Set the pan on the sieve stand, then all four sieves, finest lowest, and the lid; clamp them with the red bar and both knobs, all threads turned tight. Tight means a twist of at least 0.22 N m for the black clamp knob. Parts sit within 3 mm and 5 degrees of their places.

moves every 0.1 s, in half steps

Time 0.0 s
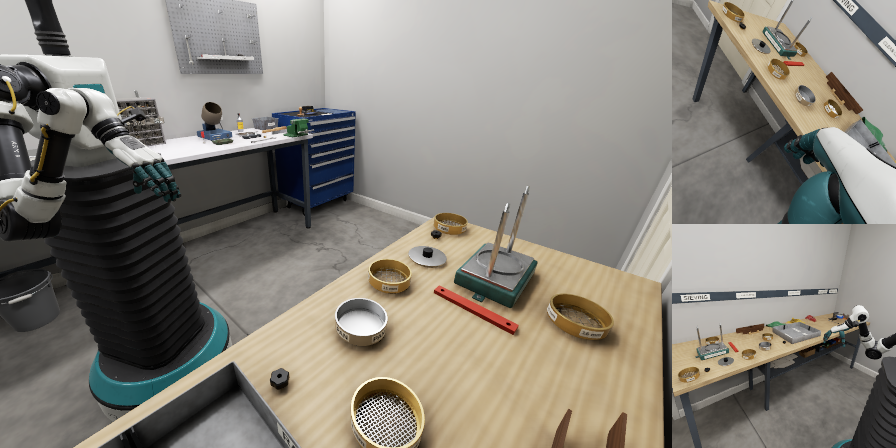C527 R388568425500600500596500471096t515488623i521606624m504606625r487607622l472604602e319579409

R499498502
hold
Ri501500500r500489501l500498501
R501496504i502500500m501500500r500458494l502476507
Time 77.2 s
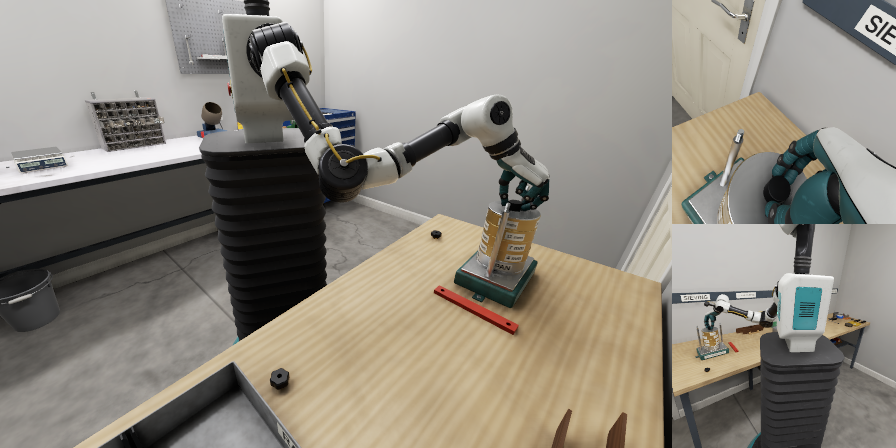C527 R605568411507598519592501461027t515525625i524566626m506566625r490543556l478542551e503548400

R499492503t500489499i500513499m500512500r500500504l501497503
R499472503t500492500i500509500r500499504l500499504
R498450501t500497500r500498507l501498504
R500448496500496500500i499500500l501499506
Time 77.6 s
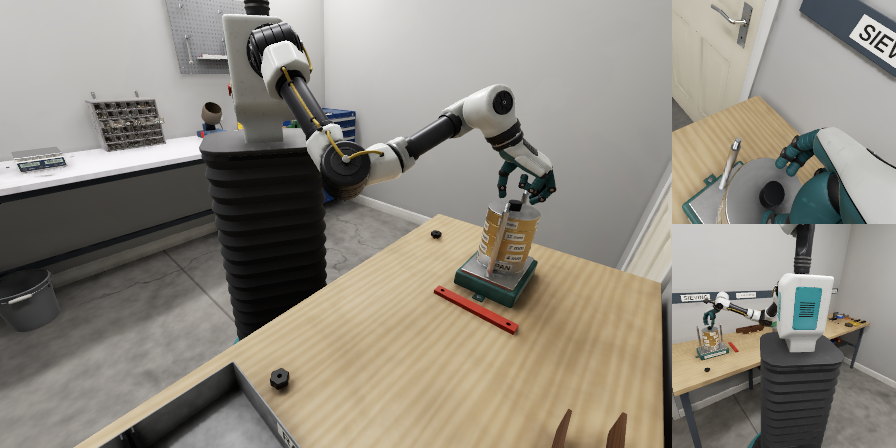C527 R605563411507598519592501461046t515516624i524577626m506577625r490541562l478540555e504546399

R504458487499492498500t500501500
R513476469497482499500r500500502
R520488451495472498500
R522500442495466498500r500500501
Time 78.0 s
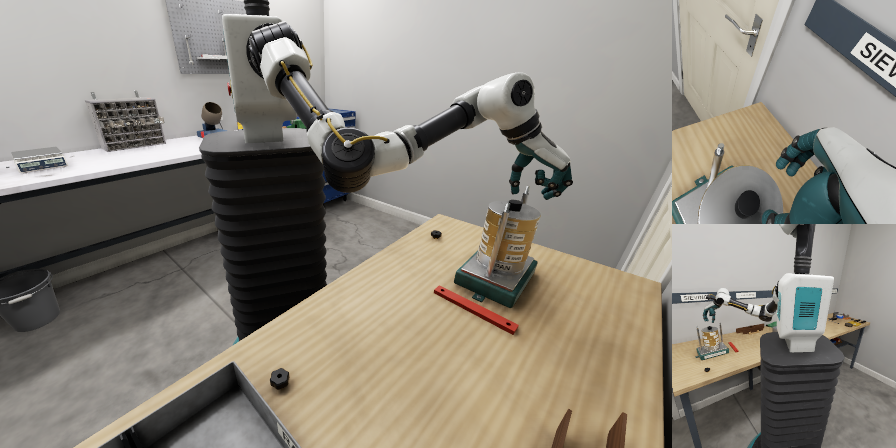C527 R608559404505598518597500475046t515517624i523577625m506577625r490540565l479539559e506539393

R520508438495464498500
R507520440495462498500
R490530446494462497500
R473542451492462497500
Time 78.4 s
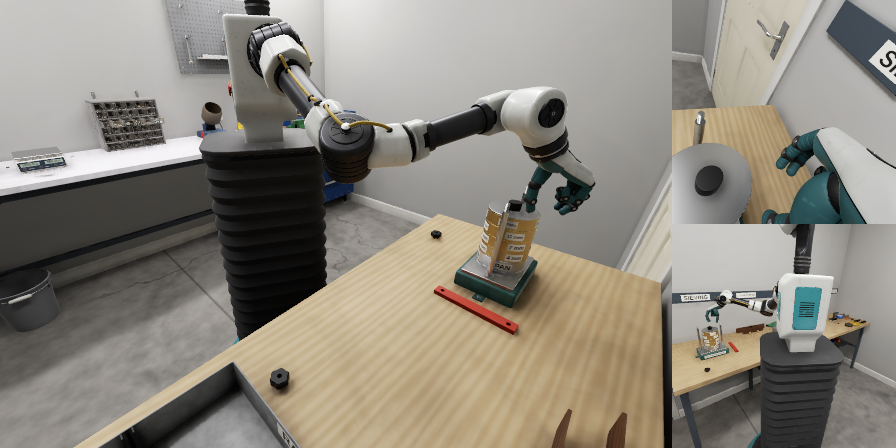C527 R609564391501599514600498501046t515517624i523577625m506577625r490540566l479539559e505531386

R459548456492462497500
R447558462492462497500
R440566466494462497500
R433572471495462498500
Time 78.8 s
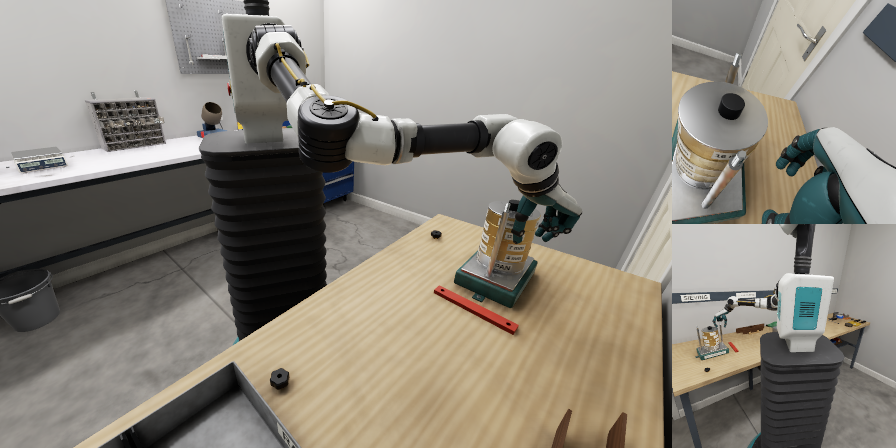C527 R598577383500600510596497528046t515517624i523577625m506577625r490540566l479539559e496523377

R432576477493462499500
R434578485493462499500
R437582492492462497500
R442588501492460497500
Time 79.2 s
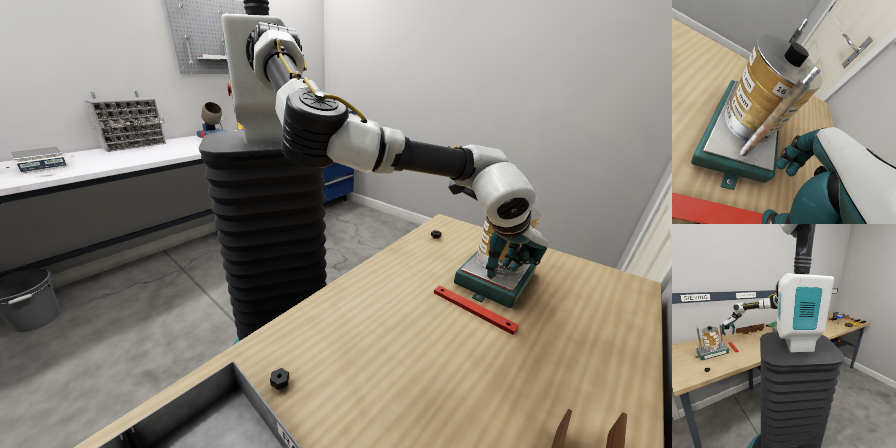C527 R585594380499600504585498552046t515517624i523577625m506577625r490540566l479539559e491521374

R449588510493462499500
R459576517495468498500
R471556517495476498500
R484530513
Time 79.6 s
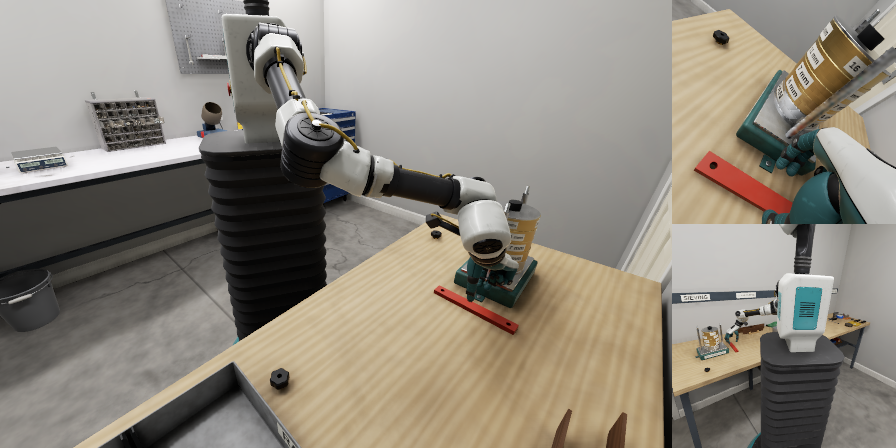C527 R579608382500600501574499568046t515517624i523577625m506577625r490540566l479539559e489530378

hold
hold
R500494500500500500500
hold
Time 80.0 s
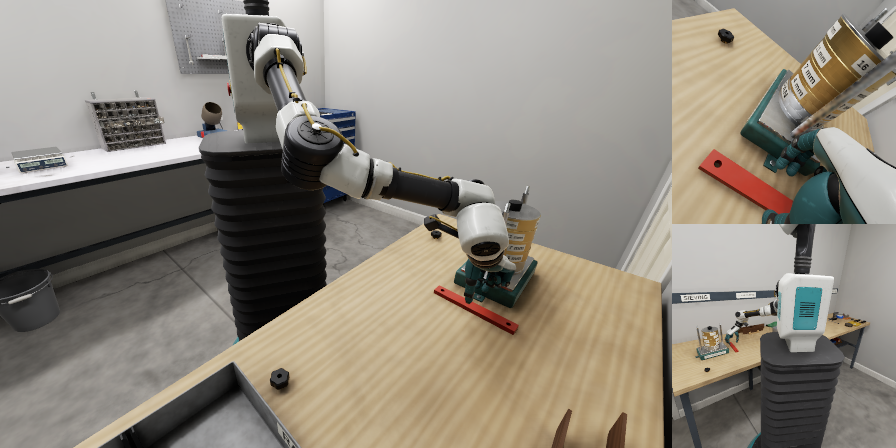C527 R578610382500600500573500569046t515517624i523577625m506577625r490540566l479539559e489532379

R499496503
R499506503t500505500i500496500m500496500
R502524499
R502536499t500505500i500496500m500496500
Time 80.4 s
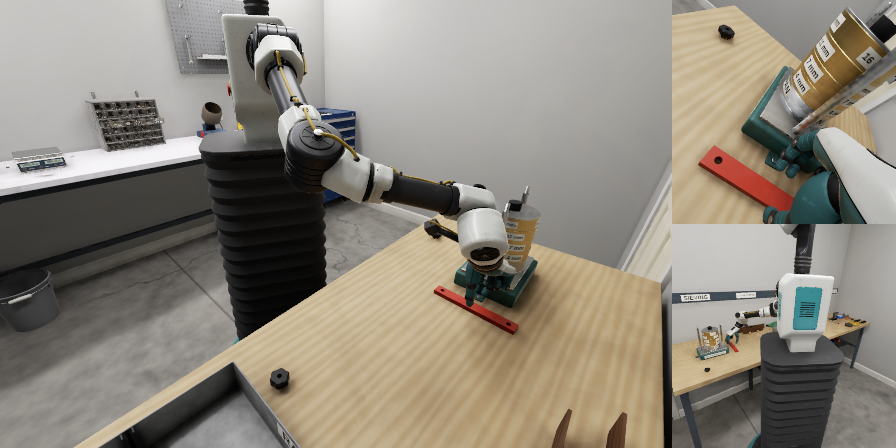C527 R578613381500600500573500569038t515520624i523573625m506574625r490540566l479539559e490534381

R501540502t500504500i500496500m500496500
R501530502t500504500i500496500m500496500
R499520503t500504500i500496500m500496500
R499508503t500504500i500496500m500496500
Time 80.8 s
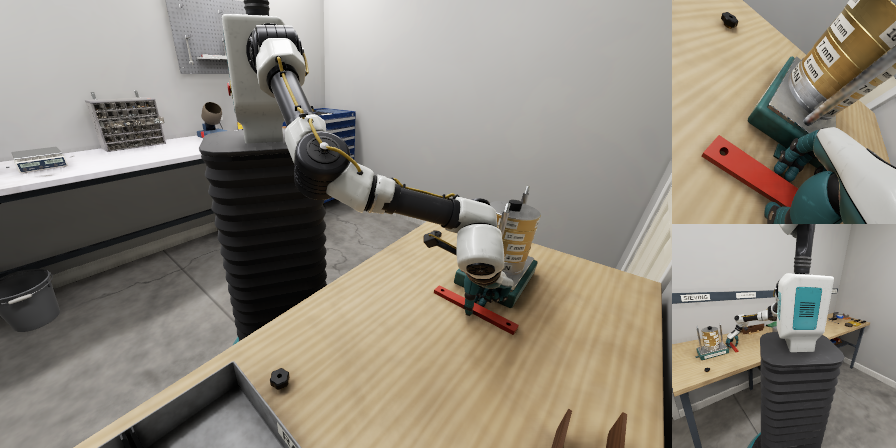C527 R579619381500600500572500569030t515524624i523569625m506569625r490540566l479539559e493539386

R499502503t500504500i500496500m500496500
Rt500505500i500496500m500496500
Rt500505500i500496500m500496500
Rt500506499i500495500m500496500
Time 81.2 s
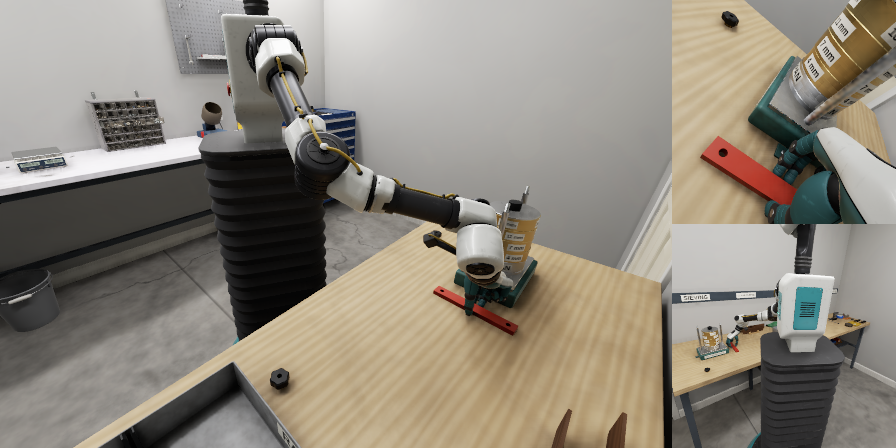C527 R579619381500600500572500569025t515526625i523565625m506566625r490540566l479539559e493540386

Rt500504499i500498500m500496500
Rt500507498m500499499
Rt501515496i499496498m500496498r500500498l500501498
R497492504t501522494i499492497m500493497r500500497l501500497
R497478504t501522494i499491497m500492497
R501458502i499490497r500500497l501500497
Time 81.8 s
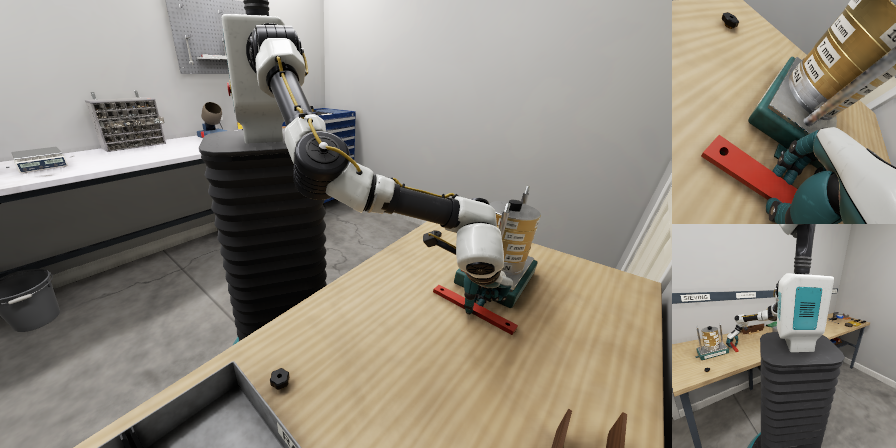C527 R579618381500600500573500569021t515529624i524564625m506565625r490540563l479539557e492539385

R504442500500502500500m500491496r500500497
R515430490500512500500t502519494l500500498
R529426474500524500500r500500497l500500498
R544424464500534500500
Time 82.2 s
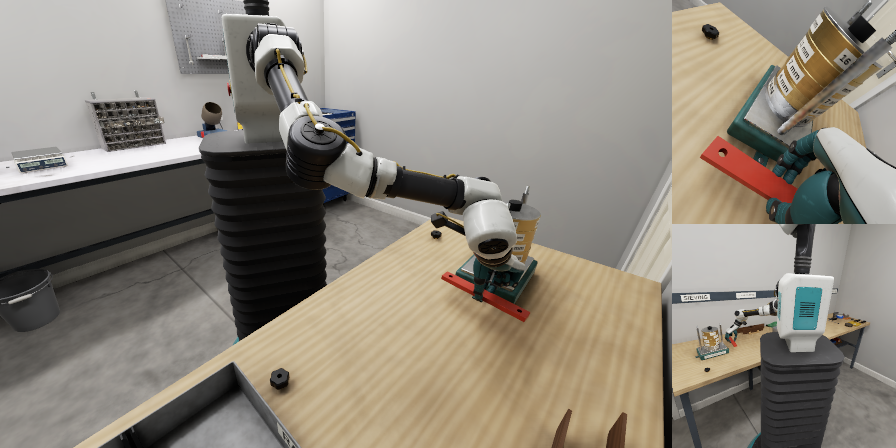C527 R582606379500600500578500563021t515529624i524564625m507565625r490540560l479539554e491531379

R550428458500540500500r500501497l500501498
R553430459500542500500
R552434462500542500500
R552432466499540498500r500501499l500501499
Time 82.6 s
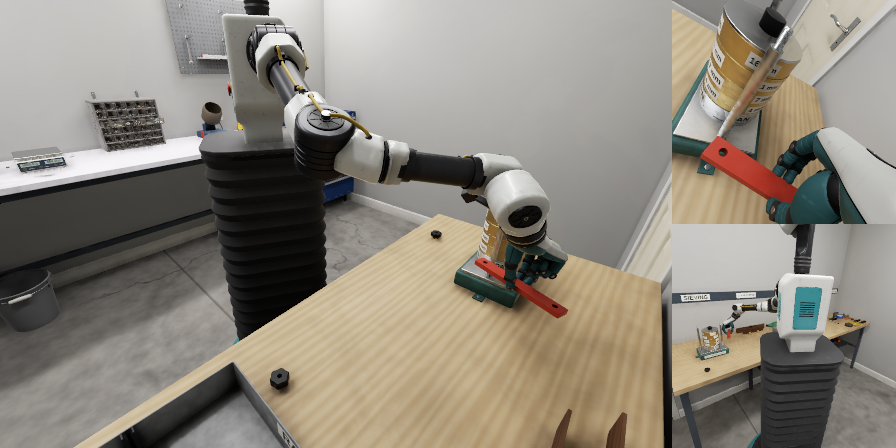C527 R593593370500600501592500538021t515529624i524564625m507565625r490541558l479540552e495527379

R548430475499540498500
R547426487498540501500
R546424499498540501500r499501499l500501499
R545420513500542500500
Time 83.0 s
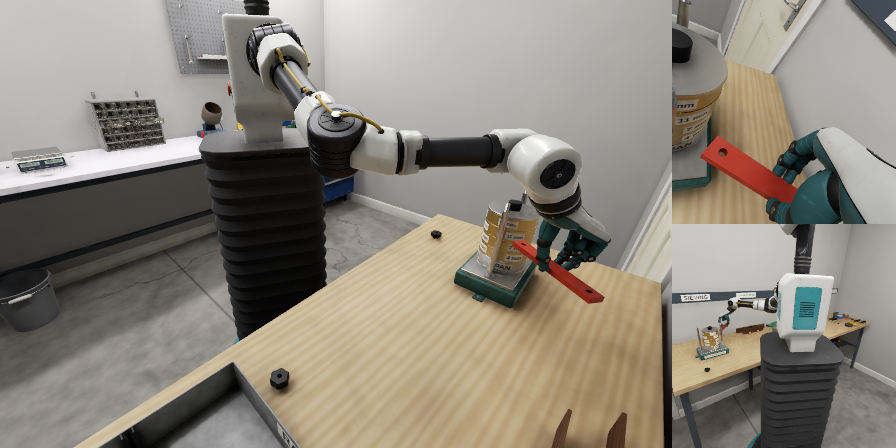C527 R603579366500600500599500512021t515529624i524564625m507565625r490542557l478541551e501527382

R543416527499542498500
R541412544499540498500
R536412558500540500500
R526420568500540500500
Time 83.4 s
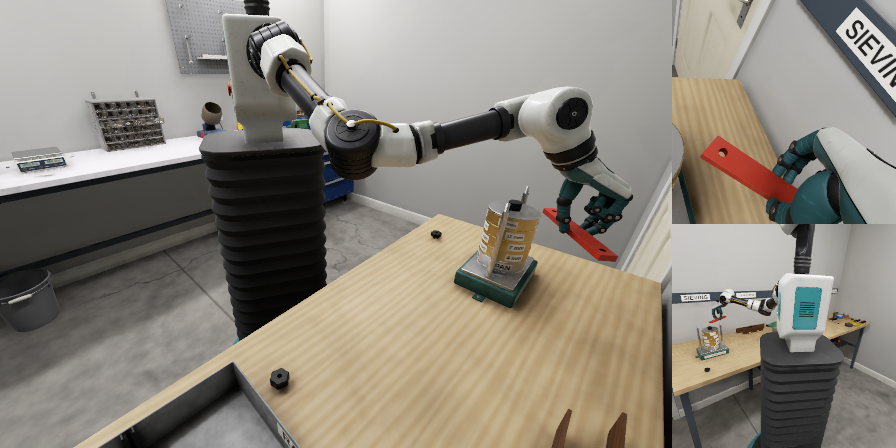C527 R611564372500600500599500486021t515529624i524564625m507564625r490542556l478542551e509531389

R516432575498540501500
R504450581498540501500
R492466590500540500500
R475486596500540500500
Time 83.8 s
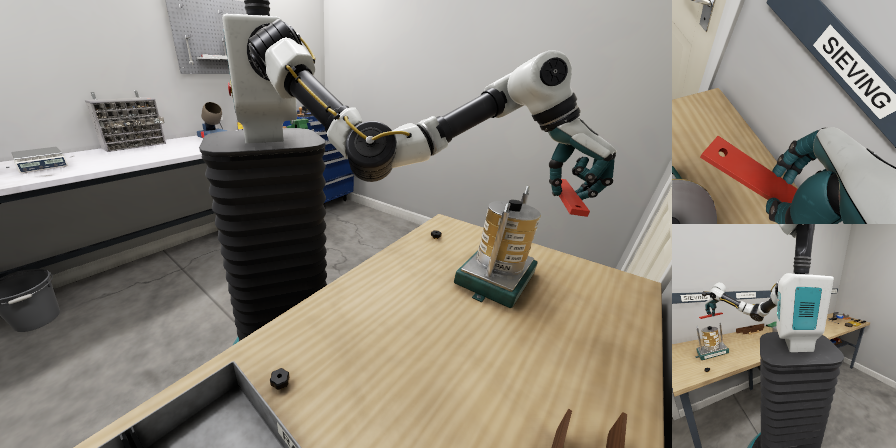C527 R614553387500600500591500459021t515529624i524564625m507564625r490542556l478542551e518538403

R465502602498540501500
R463516593498536501500
R466522578501530502500
R475524551501520502500
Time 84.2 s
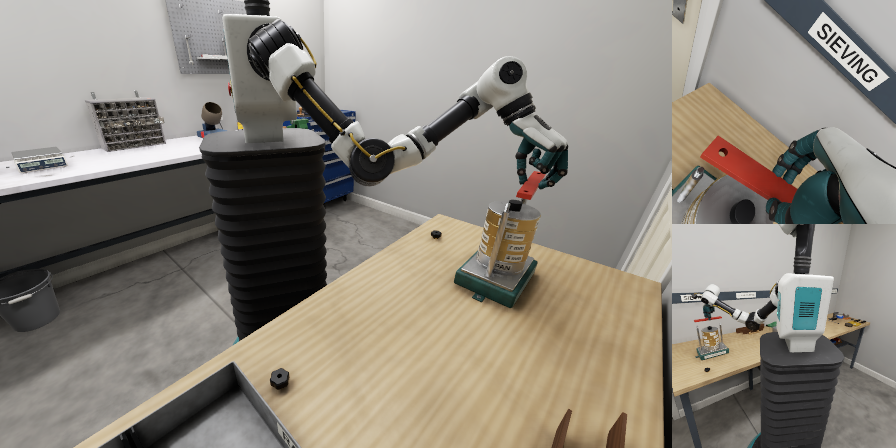C527 R607554408500600500575500434021t515529624i524564625m507564625r490542556l478542551e519548420

R486518525
R494510510
R496502502
Rt503519494m499490496r500501499
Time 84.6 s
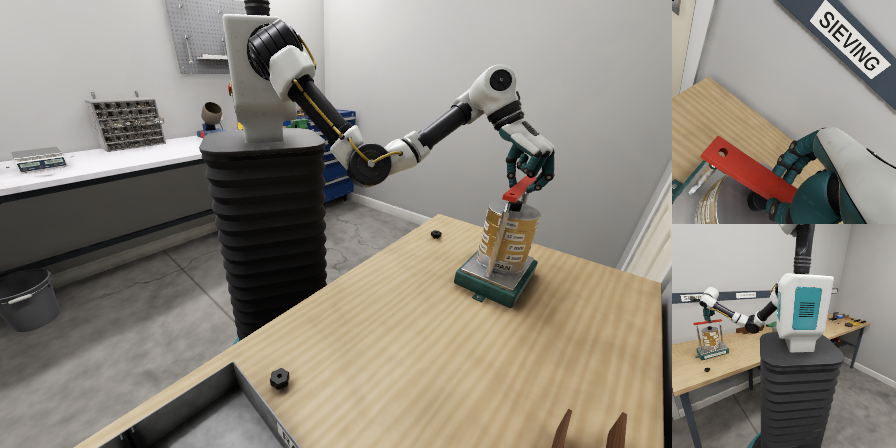C527 R605558411500600500573500431021t515529624i524564625m507564625r490542556l478542551e518550424

hold
hold
hold
hold
hold
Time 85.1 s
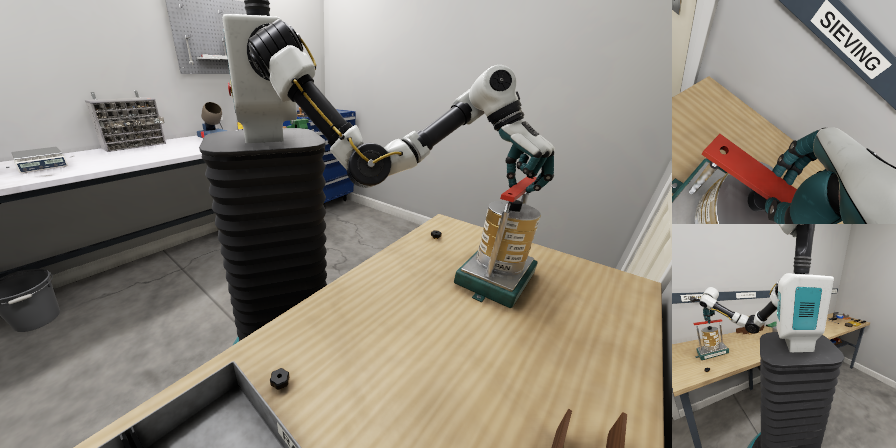C527 R605558411500600500573500432021t517528624i524564625m506564625r490543556l478542551e518550423

hold
R496498500500498500500
R494502501499496498500
R494506501
R496510500
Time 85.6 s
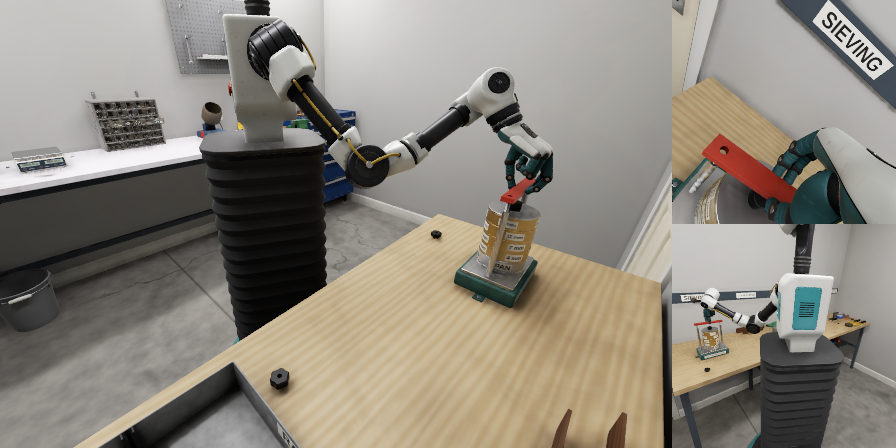C527 R605559411500600500574500433021t517528624i524564625m506564625r490543556l478542551e517551422

R498512501
R498512501
R497514504
R496514502
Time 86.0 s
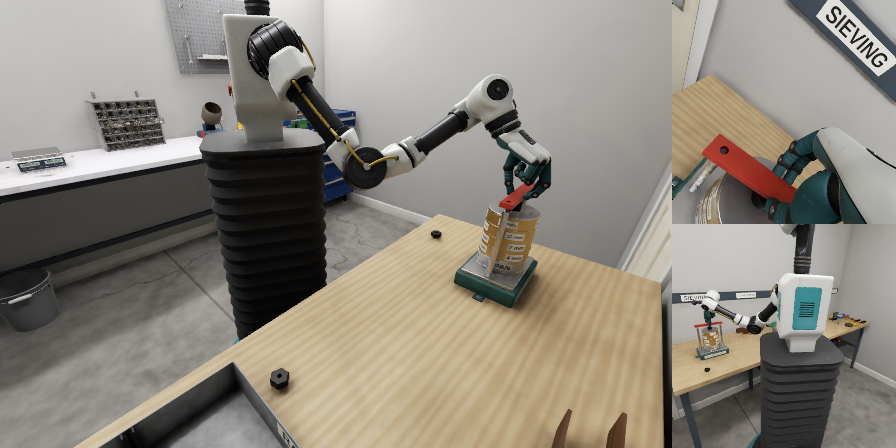C527 R605562411500600500574500433021t517528624i524564625m506564625r490543556l478542551e516552422

R496512502
R496506502
Rt501519494m499491496
hold
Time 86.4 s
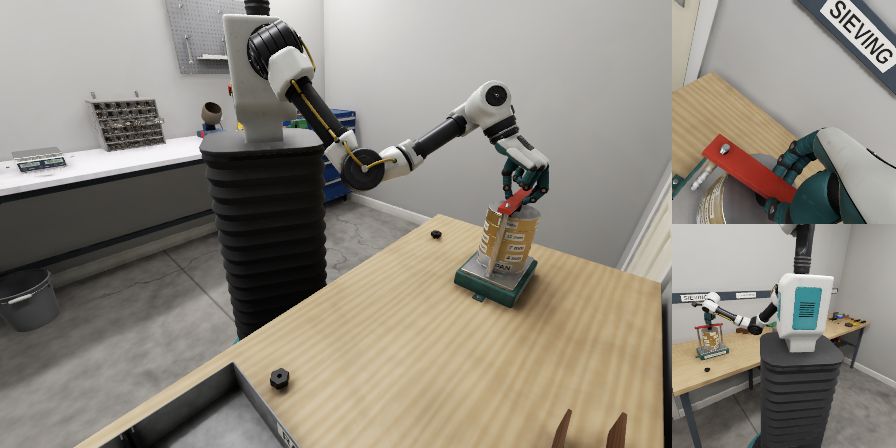C527 R605565411500600500574500433021t517528624i524564625m506564625r490543556l478542551e515553422

R498496501
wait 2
Rt500510498i499495499m500496499
R497494504t499500500i500499500m500499500
Rt500498500i500502500m500502500
Rt500496500i500504500m500504500
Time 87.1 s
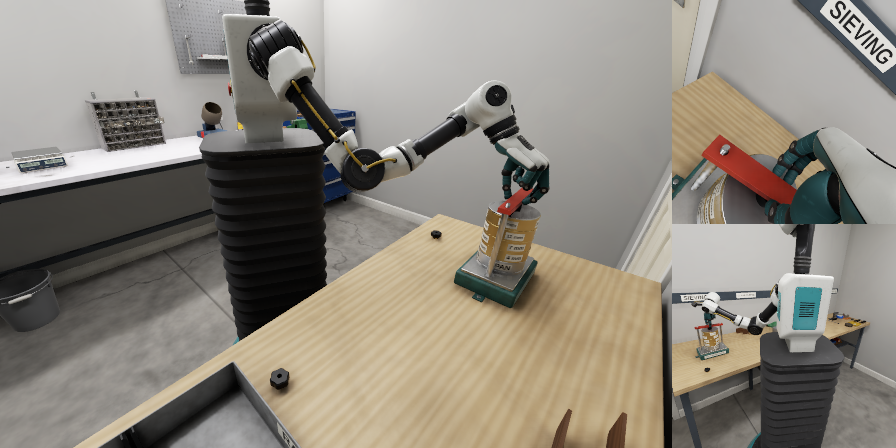C527 R605565411500600500574500433025t516526625i524566625m506566625r490543556l478542551e515553423

Rt500490500i500511500m500511500r500499502l500499501
R498492501t500488499i500512500m500512500r501497503l501497503
R498474501t499492500i500509500r500498506l500499504
R496456502500498500500r500499504l501499503
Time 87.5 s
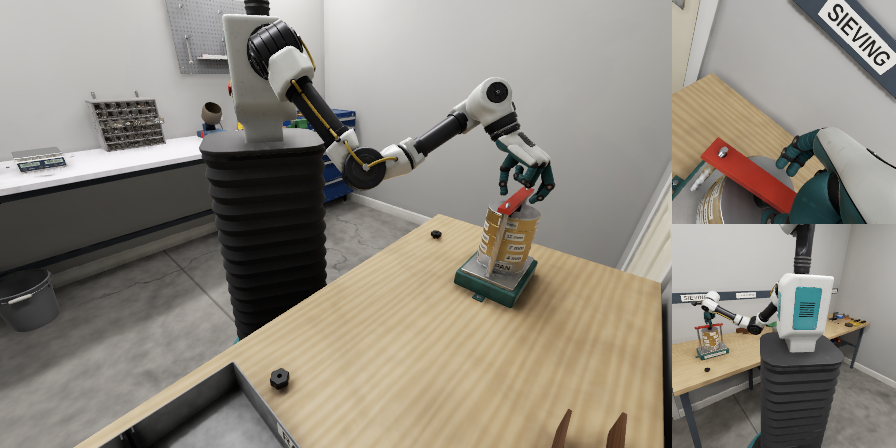C527 R605562411500600500574500433047t515515624i524578625m506577625r490540560l478540554e515552423

R493456508500492500500r500500503l501500506
R489468517500484500500r500501504
R483480529500474500500m501500500
R479488538500466500500
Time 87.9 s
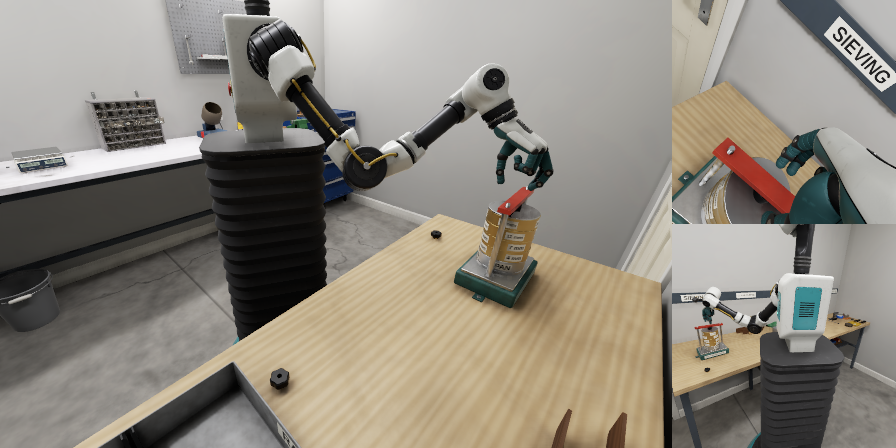C527 R603556415500600500582500443048t515515625i524578625m506578625r490541564l479540559e516551421

R476494541500460500500r500500502
R476498544500458500500
R476502544500460500500r500499501
R476508546500460500500
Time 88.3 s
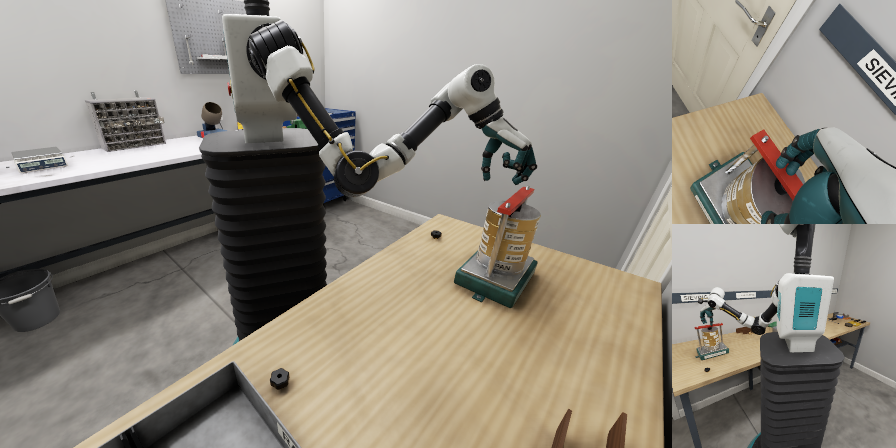C527 R599557424500600500595500469048t515515625i524578625m507578625r490541566l479540559e511554418

R476518546500460500500
R477526548500460500500
R478536549500460500500
R478544554500458500500
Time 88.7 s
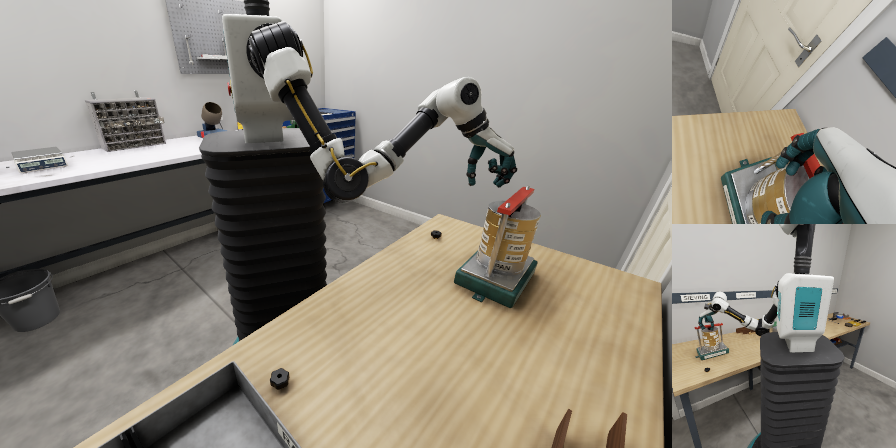C527 R595562432500600499600500493048t515515625i524578625m507578625r490540566l479540559e505557417

R478554554502460499500
R479562556502460499500
R478568554500460500500
R478570554500460500500
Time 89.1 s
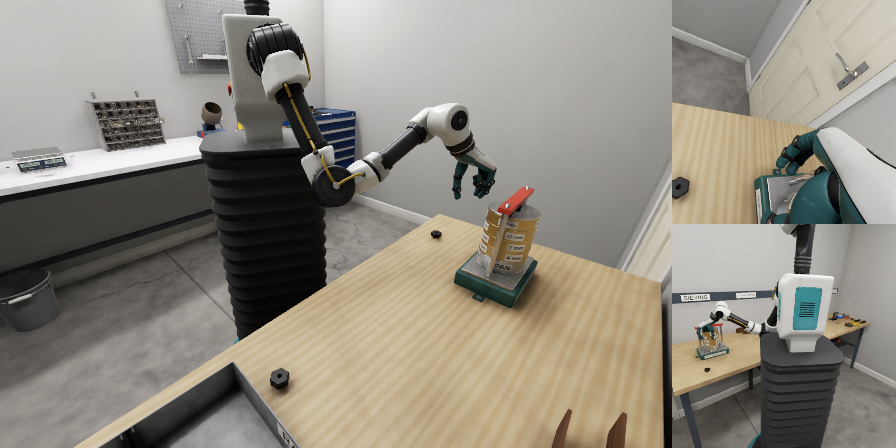C527 R590577444500600500597500525048t515515625i524578625m507578625r490540566l479540559e498562420

R480568553500460500500
R483564549500460500500
R482562548500458500500
R483558545500460500500
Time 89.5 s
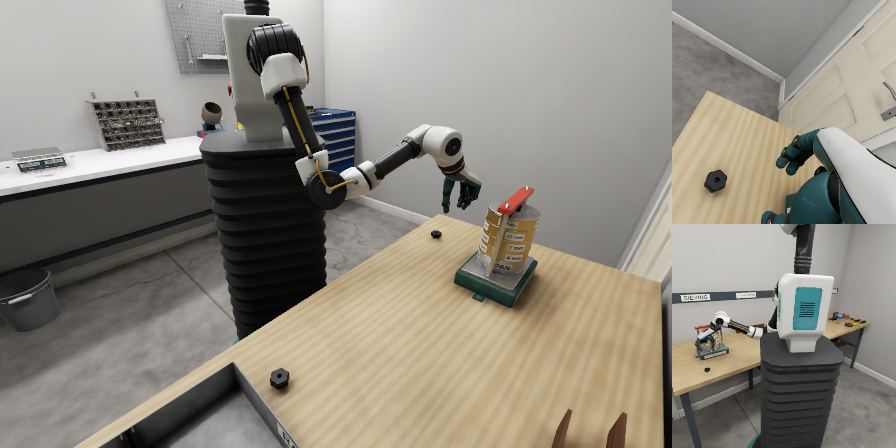C527 R587590454501600500585500552048t515515625i524578625m507578625r490540566l479540559e493566426

R484556544500460500500
R484554542500460500500
R485550541500460500500
R484548540500460500500
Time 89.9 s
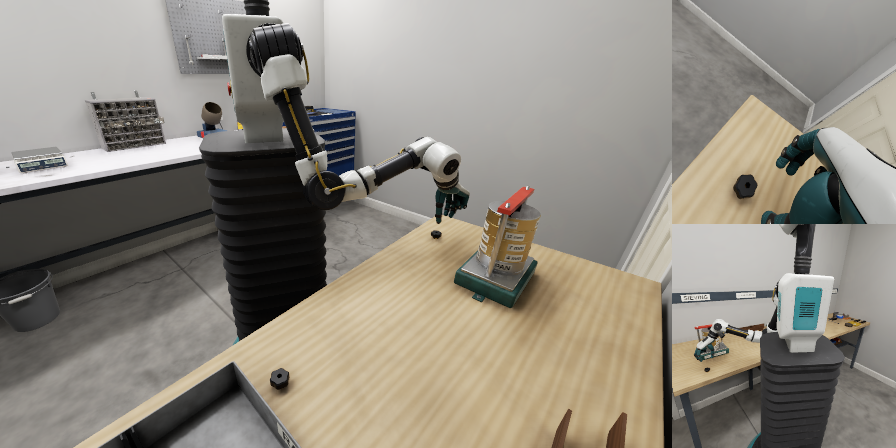C527 R584602462500600499568500574048t515515625i524578625m507578625r490540566l479540559e492568431

R487538531500466500500
R490528523500476500500
R496512513500486500500
R497502506
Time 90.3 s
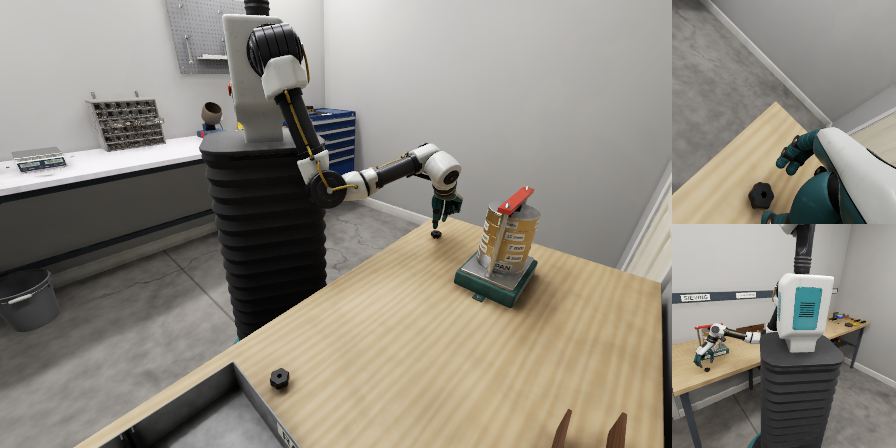C527 R582607466500600500555500583048t515515625i524578625m507578625r490540566l479540559e493568434

hold
hold
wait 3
R500498500
hold
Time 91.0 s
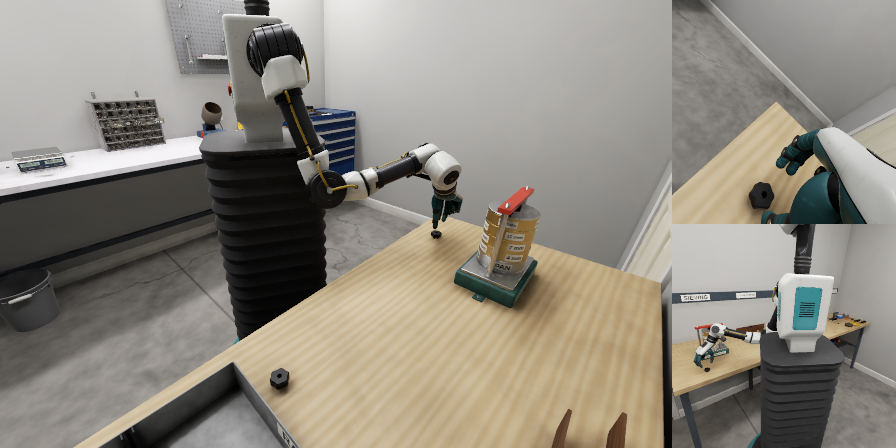C527 R582607466500600500556500583048t515515625i524578625m507578625r490540566l479540559e493568434

hold
R499498503
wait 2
R496516502t500506500i500495500m500496501
R496534502
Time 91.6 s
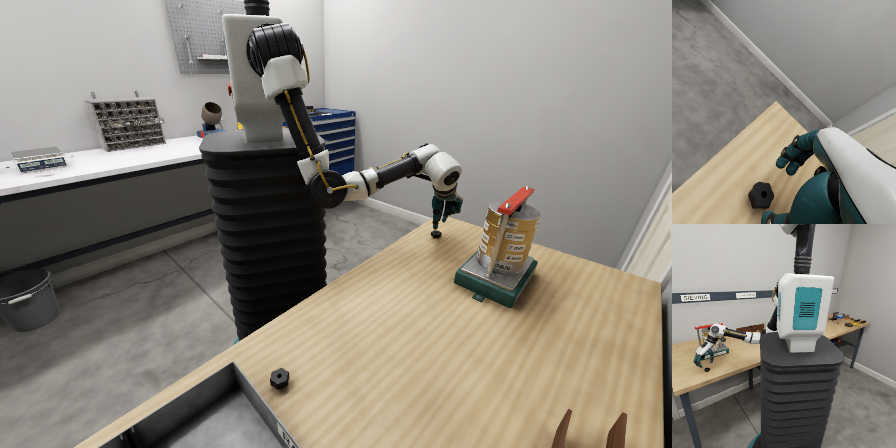C527 R583608466500600500556500583046t515516625i524577625m507577625r490540566l479540559e493568434

R496542502i500495500m500495500
R498534501t500505500i500495500m500494500
R498526501t500505500i500495500m500494500
R496516502t500505500i500495500m500495500
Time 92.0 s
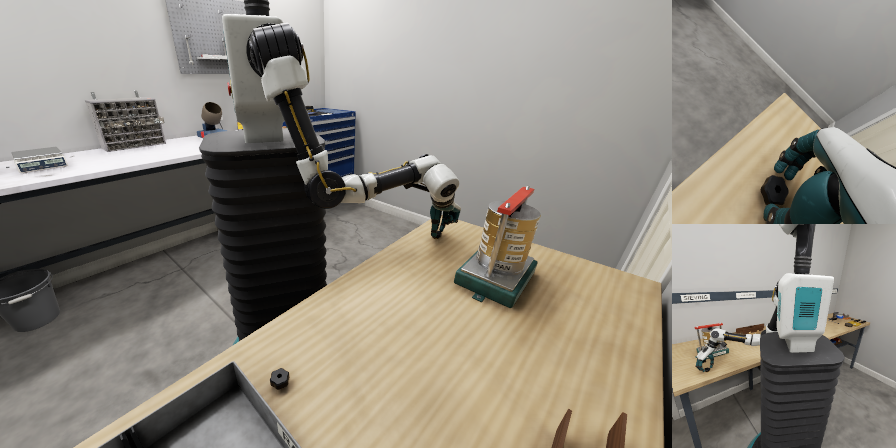C527 R582616466500600500556500583032t515523625i524570625m507570626r490540566l479540559e492568436

R499506503t500505500i500495500m500494500
Rt500501500i500495500m500497500
Rt501510497i499496499m499496498r500500499
Rt502520494i499493497m499492496r500500497l500500498
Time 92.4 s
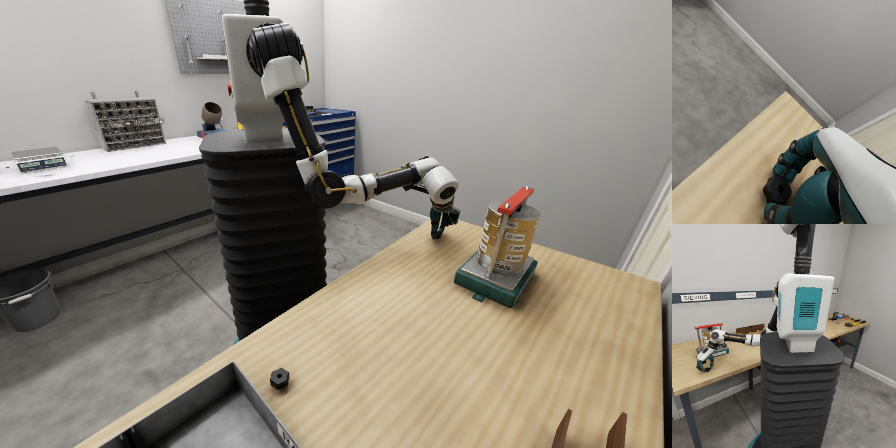C527 R582617466500600500556500583028t515524625i524567626m506567626r490540566l479540559e492568436

Rt503528490i498489496m499489495
R498496501t502526491r500500497l500500497
R496482502i498487497m500488496r500500497
R498464501t501524492l501501498
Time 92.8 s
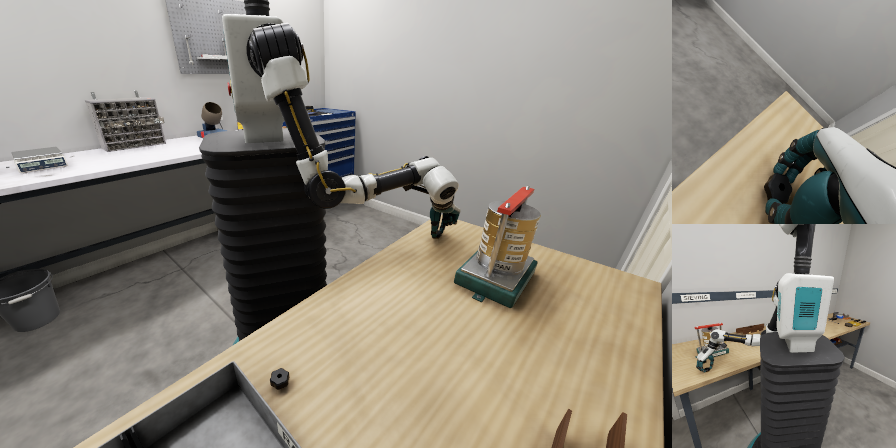C527 R582617466500600500556500583025t516528624i524568625m506567625r490540562l479540556e492568436

R504442498r500500497l501501498
R509428491
R526414476m500487495r500501497l500500498
R541408461
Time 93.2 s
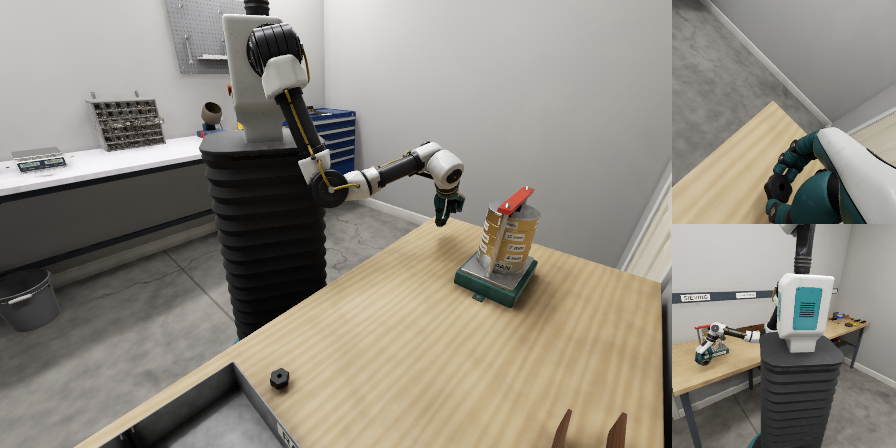C527 R584604463500600500556500583025t515527624i524567625m506567625r490540559l479541554e495567432

R551402451r500501498l500500498
R554404447
R554404447r499501498l500501498
R556404451
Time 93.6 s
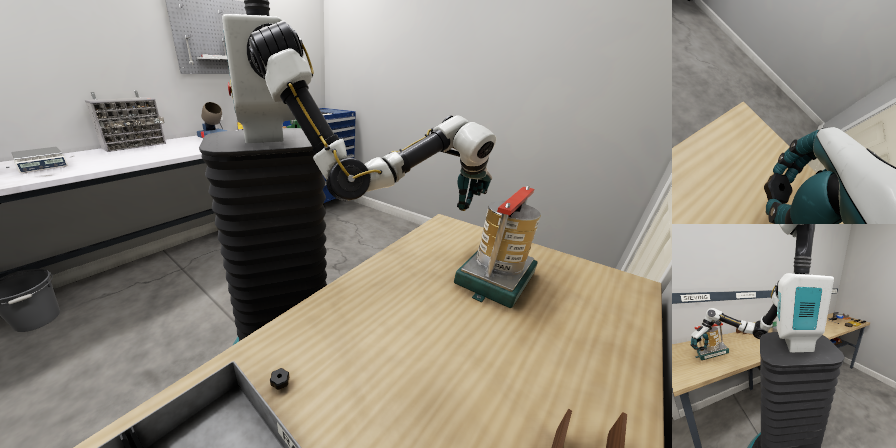C527 R595585453500600500555500583025t515527624i524567625m506567625r490541557l479541552e508557422

R557402453
R557404453i498487496r500502499
R555404449
R553406446
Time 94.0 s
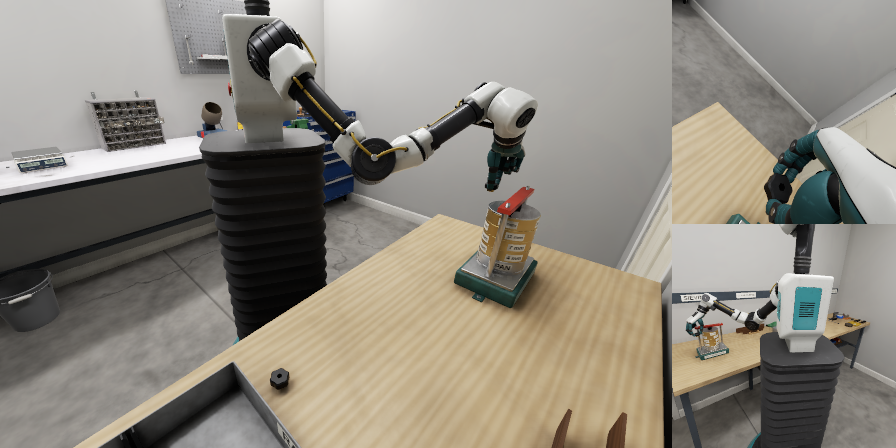C527 R607566443500600500555500583025t515527624i524567625m506567625r490543556l478541551e522545419

R549416439
R543432435
R531462439
R520488447
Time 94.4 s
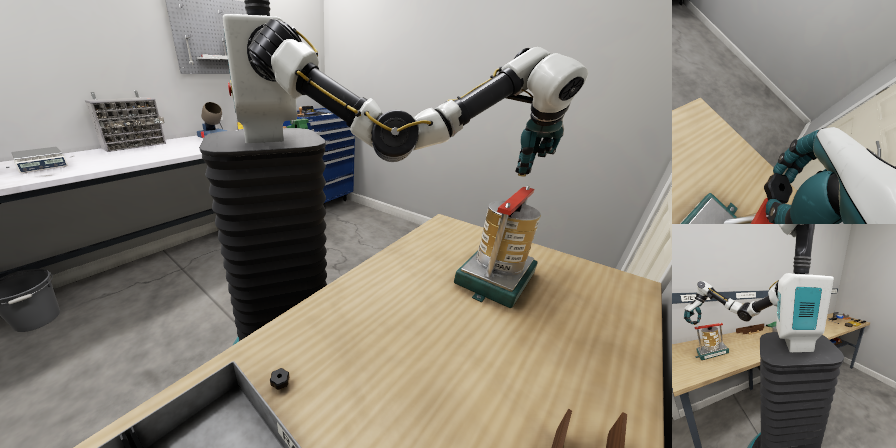C527 R617553430500600500555500583025t515527624i524567625m506567625r490543556l478541551e532531418

R509504469
R501508488
hold
R496500502
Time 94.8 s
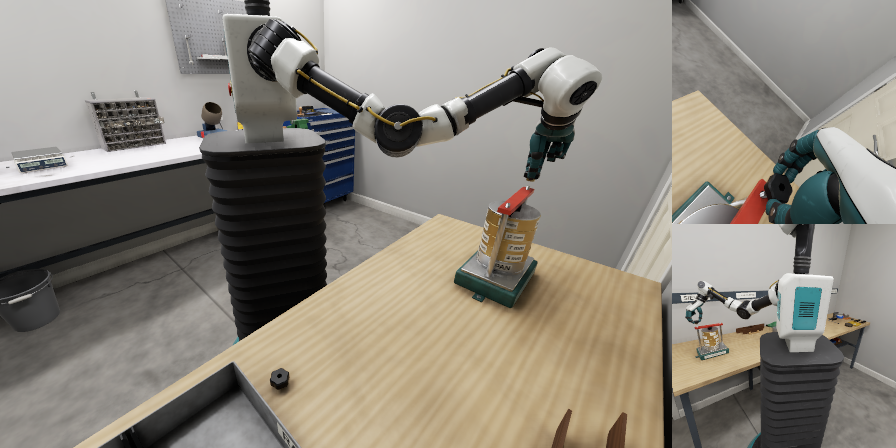C527 R618555425500600500556500583025t515527624i524567625m506567625r490543556l478541551e532530417

hold
hold
Rt501523492
hold
hold
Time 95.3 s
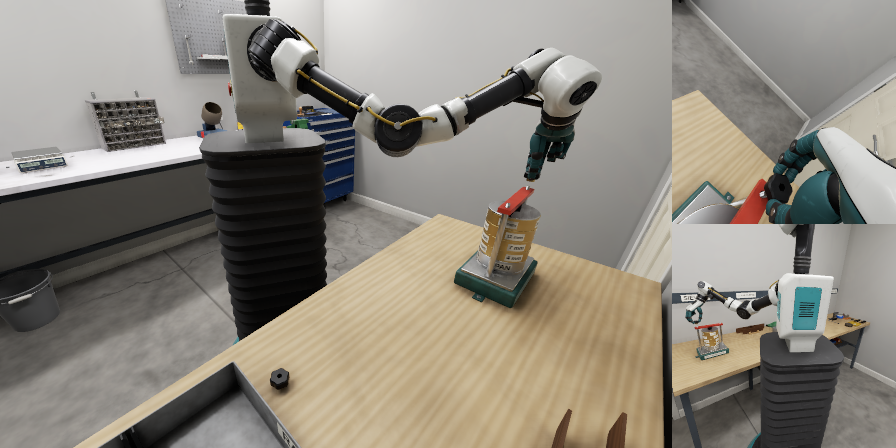C527 R619555425500600500556500583025t515527624i524567625m506567625r490543556l478541551e533529417

R495496503
hold
R495496503
hold
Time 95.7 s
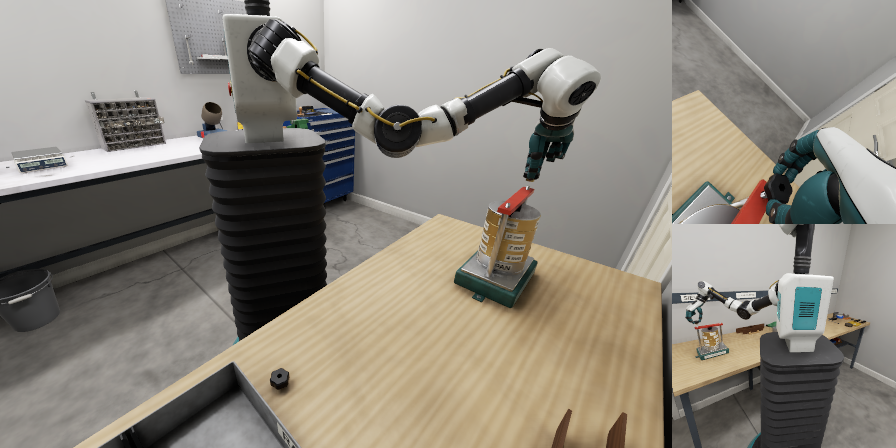C527 R618555425500600500556500583025t515527624i524567625m506567625r490543556l478541551e532530417

hold
hold
R496502500
R497510499
R497514499503500501500
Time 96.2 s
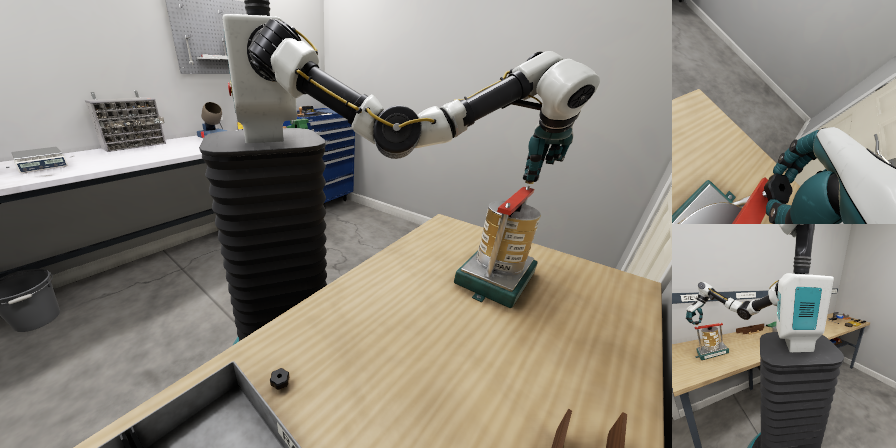C527 R618557425500600500556500583025t515527624i524567625m506567625r490543556l478541551e532530417

R496512502
R496510502500500500500
R496508502499502498500
R497504504500520500500
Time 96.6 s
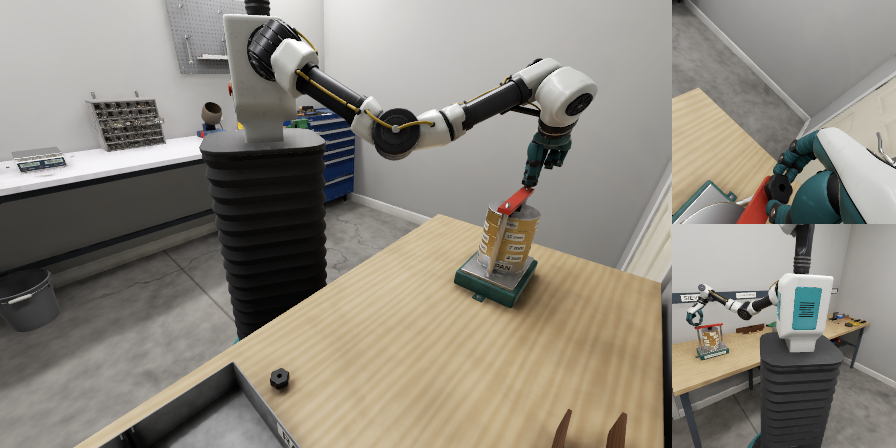C527 R618559425500600501557499582025t515527624i524567625m506567625r490543556l478541551e531531417

R496498502500542500500
R496498502498564501500
R496498502498578501500
R496498502500584500500
